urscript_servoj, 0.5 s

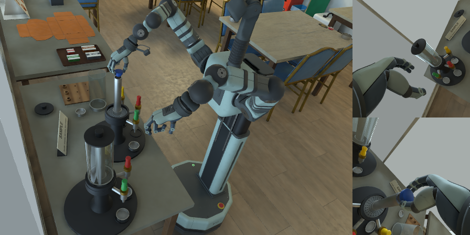R joints 146 37 59 101 68 -11 -28, 532 -203 1198, 0 1 -100, 100 0 0, 31, tips 13 18 104, 20 61 105, 5 62 105, -8 36 47. L joints 153 30 36 69 51 -46 -63, 570 275 1287, -1 0 -100, -93 37 1, 55, tips 13 -5 104, 20 -73 105, 6 -73 106, -8 -34 55. Torso joints 772. Base. Camera 929 827 1939, -45 -60 -66, -87 47 16
servoj([2.5396, 0.6511, 1.0315, 1.7608, 1.1823, -0.1846, -0.4907]) # right
rq_move(157) # right
set_thumb([0.013, 0.018, 0.104]) # right
set_index([0.020, 0.061, 0.105]) # right
set_middle([0.005, 0.062, 0.105]) # right
set_ring([-0.008, 0.036, 0.047]) # right
servoj([2.6712, 0.5211, 0.6323, 1.2039, 0.8814, -0.8037, -1.1073]) # left
rq_move(81) # left
set_thumb([0.013, -0.005, 0.104]) # left
set_index([0.020, -0.073, 0.105]) # left
set_middle([0.006, -0.073, 0.106]) # left
set_ring([-0.008, -0.034, 0.055]) # left
set_torso([0.772])
set_base([0.000, 0.000, 0.0000])

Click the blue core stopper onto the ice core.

servoj([2.5371, 0.6556, 1.0306, 1.7670, 1.1787, -0.1793, -0.4880]) # right
rq_move(206) # right
set_thumb([0.014, 0.028, 0.102]) # right
set_index([0.020, 0.056, 0.104]) # right
set_middle([0.005, 0.057, 0.103]) # right
rq_move(79) # left
set_base([0.000, 0.000, 0.0001])
